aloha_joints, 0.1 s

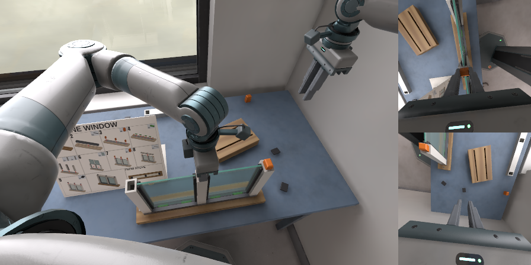R joints 99 35 -98 91 97 -86 -57, 658 -198 377, 0 0 -100, 92 39 0, 20. L joints 77 24 -89 140 79 -96 48, 358 67 284, 0 0 -100, -92 -39 0, 26. Torso joints 870. Base. Head 14 54. Camera 127 17 806, 57 14 -81, 24 -97 0
[1.339, 0.423, -1.551, 2.436, 1.371, -1.683, 0.834, 0.20, 1.719, 0.606, -1.718, 1.592, 1.689, -1.505, -1.002, 0.15, 0.870, 0.000, 0.000, 0.000, 0.244, 0.942]

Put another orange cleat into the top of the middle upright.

[1.323, 0.425, -1.568, 2.430, 1.343, -1.678, 0.828, 0.00, 1.720, 0.606, -1.718, 1.591, 1.690, -1.506, -1.003, 0.15, 0.870, 0.000, 0.000, 0.000, 0.243, 0.942]
